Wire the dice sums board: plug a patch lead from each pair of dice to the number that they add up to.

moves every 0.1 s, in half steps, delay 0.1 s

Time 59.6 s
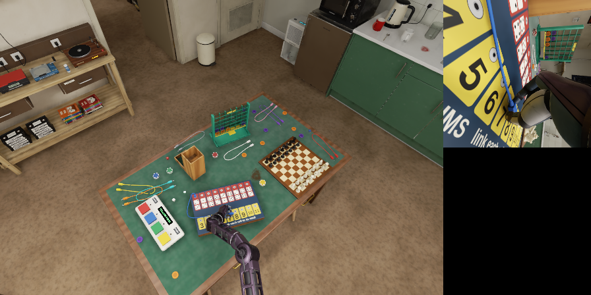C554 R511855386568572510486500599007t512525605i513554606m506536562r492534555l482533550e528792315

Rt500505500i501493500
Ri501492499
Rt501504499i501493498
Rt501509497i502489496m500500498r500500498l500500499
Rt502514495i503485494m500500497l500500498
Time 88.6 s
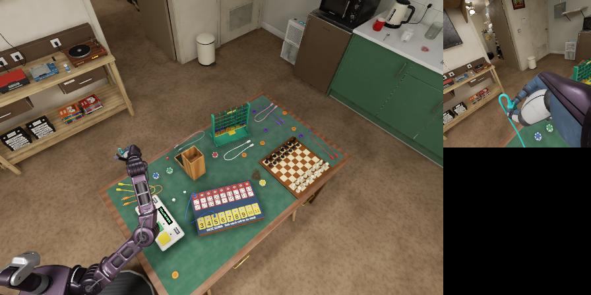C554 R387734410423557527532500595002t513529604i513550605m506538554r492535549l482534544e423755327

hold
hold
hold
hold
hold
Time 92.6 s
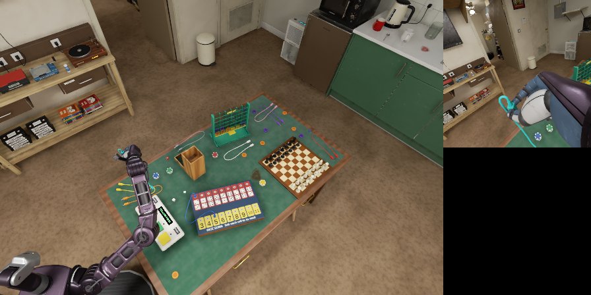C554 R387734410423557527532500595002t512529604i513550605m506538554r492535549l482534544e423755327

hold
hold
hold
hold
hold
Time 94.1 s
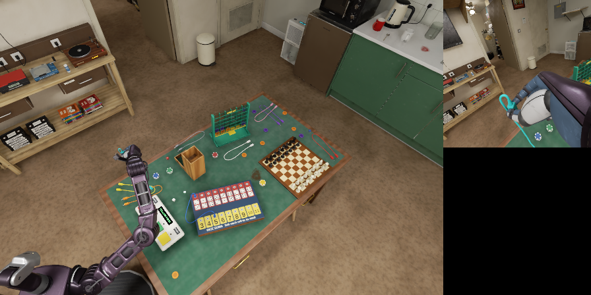C554 R387734410423557527532500595002t513529604i513550605m506538555r492535549l482534544e423755327

hold
hold
hold
hold
hold
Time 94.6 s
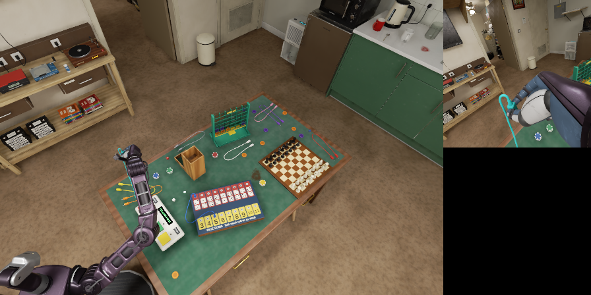C554 R387734410423557527532500595002t513529604i513550605m506538555r492535549l482534544e423755327

hold
hold
hold
hold
hold
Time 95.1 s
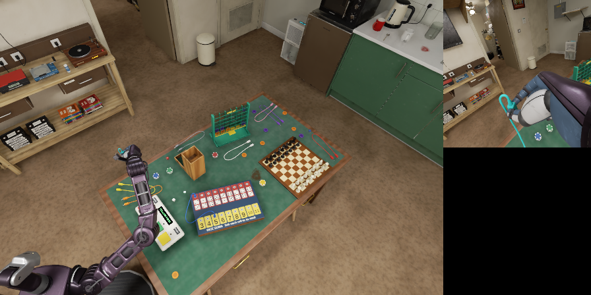C554 R387734410423557527532500595002t513529604i513550605m506538555r492535549l482534544e423755327

hold
hold
hold
hold
hold
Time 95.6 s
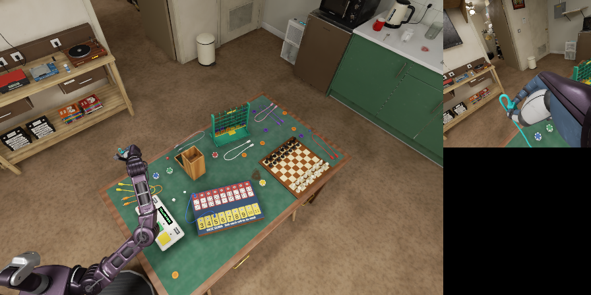C554 R387734410423557527532500595002t513529604i513550605m506538555r492535549l482534544e423755327

hold
hold
hold
hold
hold
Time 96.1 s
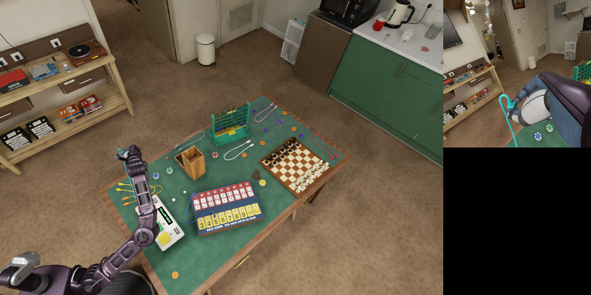C554 R387734410423557527532500595002t513529604i513550605m506538555r492535549l482534544e423755327

hold
hold
hold
hold
hold
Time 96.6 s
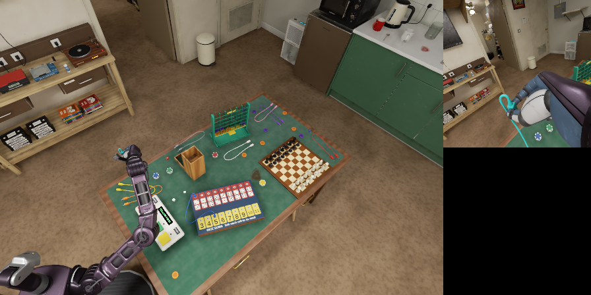C554 R387734410423557527532500595002t513529604i513550605m506538555r492535549l482534544e423755327

hold
R498504499
R498526499
R498554501500496500500
R498580501500494500500e535544482
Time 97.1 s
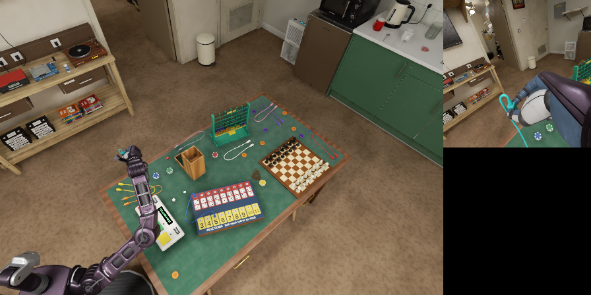C554 R387737410423558527533500595002t513529604i513550605m506538555r492535549l482534544e424756326

R498594501500492500500
R498600499500494500500
R498598501500494500500t500507498i501493498
R500576500500494500500t500506499i501495499
R500546500
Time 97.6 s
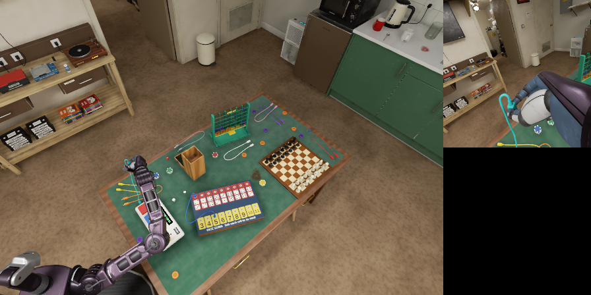C554 R387760411421557523527500596001t512529604i513550605m506538555r492535549l482534544e432768323

R498504499
R496474499
R496458499
R497456497
R498456499
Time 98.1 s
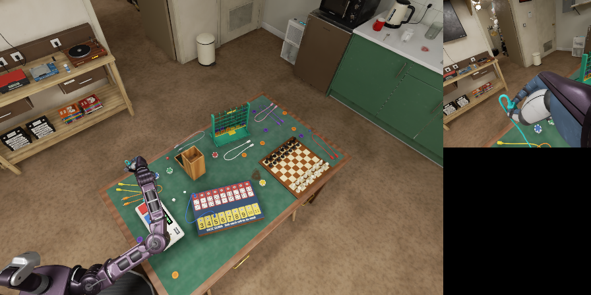C554 R387758411421557522526500596001t512530604i513551605m506538555r492535549l482534544e432769323

R498456499e487472506
R498450499
R497440497
R497426497
R499414498
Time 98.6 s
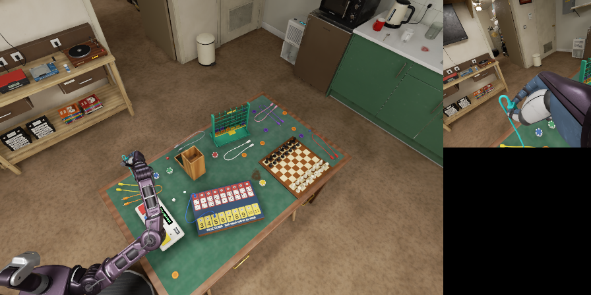C554 R387746411421557522526500597001t512530604i513551605m506538555r492535549l482534544e429763325

R505416495500508500500
R512426491500514500500
R516454490500518500500
R518480491500518500500
R511496495t502505498
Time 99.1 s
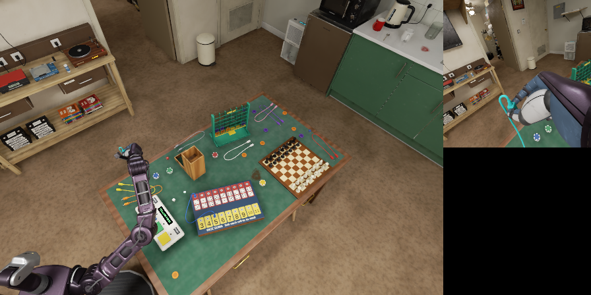C554 R390730410423557528534500594001t512530604i513551605m506538555r492535549l482534544e421753327

R505500497
R501500498
R505500495e504498491
R511498493
R516498491
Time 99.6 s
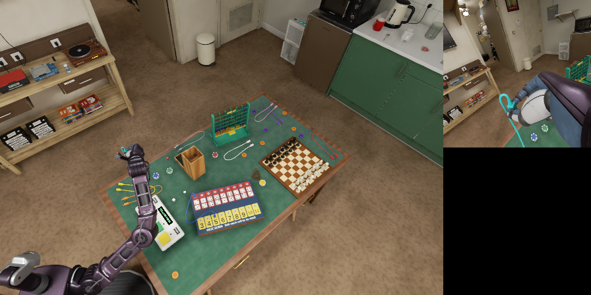C554 R392731409424557531537500593001t513530604i513551605m506538555r492535549l482534544e422753325

R515498494
R511500495
hold
hold
hold
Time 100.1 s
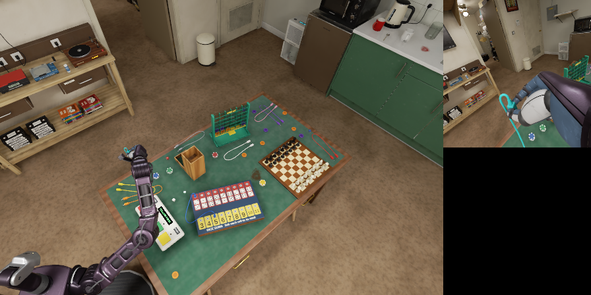C554 R395730408424557531537500593001t513530604i513551605m506538555r492535549l482534544e423753324

hold
hold
hold
hold
B499499500
